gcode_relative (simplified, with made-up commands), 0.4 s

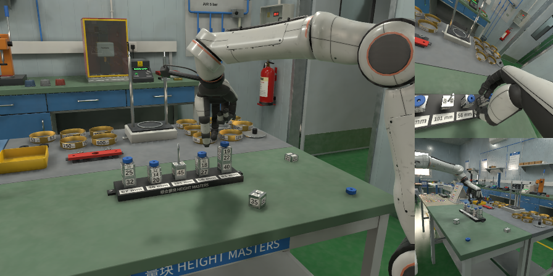R 663 159 926, 1 0 -100, 85 -53 1, 36, tips 21 38 177, 34 95 178, 9 95 178, -14 58 94, -30 55 84. Base. Camera -243 532 1219, 89 -36 -29, -38 -93 1

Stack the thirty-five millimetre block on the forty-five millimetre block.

G91 G1 X-33.4 Y-14.6 Z2.5 A0.3 B0.3 C16.2 S40.2
M100 (thumb) 0.3 -4.6 0.0
M100 (index) 0.0 3.5 0.0
M100 (middle) 0.0 3.9 0.0
